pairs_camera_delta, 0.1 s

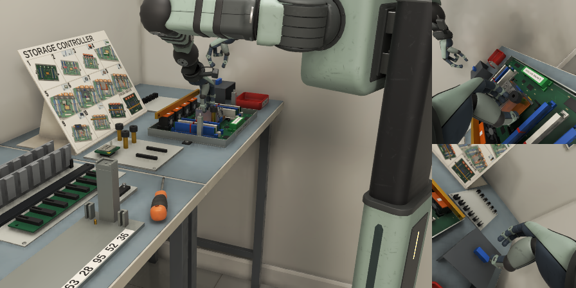R 7 -286 1721, -2 93 37, -94 -15 32, 28, tips 13 19 104, 20 60 106, 5 59 105, -8 34 55. L -26 -112 1451, 5 94 33, -36 32 -87, 31, tips 13 -18 105, 18 -62 106, 3 -61 105, -11 -61 102. Base. Camera 481, 2 -93 -36

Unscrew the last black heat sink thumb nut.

R: position x=+1 y=-1 z=-2 rotation rx=+0.1 ry=+0.0 rz=+0.1 grip=+1 thumb thumb_x=+0 thumb_y=+0 thumb_z=+0 index index_x=+0 index_y=+0 index_z=+0 middle middle_x=+0 middle_y=+0 middle_z=+0 ring ring_x=+0 ring_y=+0 ring_z=+0 | L: position x=+16 y=+1 z=-2 rotation rx=+1.2 ry=-1.3 rz=+3.4 grip=-1 thumb thumb_x=+0 thumb_y=+0 thumb_z=+0 index index_x=+0 index_y=+2 index_z=-1 middle middle_x=+0 middle_y=+0 middle_z=+0 ring ring_x=+0 ring_y=+1 ring_z=+0 | base forward=+0 left=+0 turn_left=+0.0
